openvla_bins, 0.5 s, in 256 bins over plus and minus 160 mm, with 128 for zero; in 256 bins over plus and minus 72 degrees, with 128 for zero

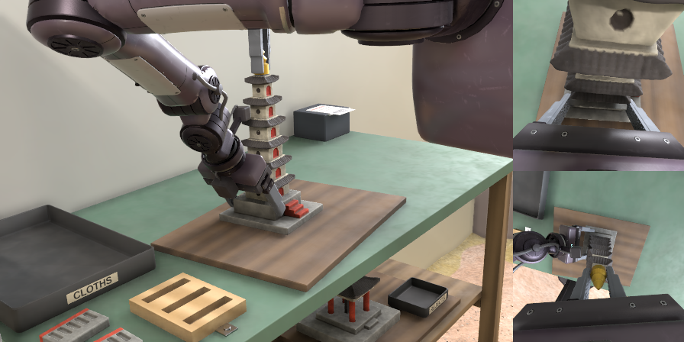R 7 -182 1015, 5 95 31, 31 -31 90, 26. L -2 58 1058, 37 61 70, 83 13 -54, 91. Base. Camera 1249, -5 -95 -31

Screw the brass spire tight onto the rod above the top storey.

129 128 128 132 200 151 90 128 128 128 128 128 128 196 128 128 128
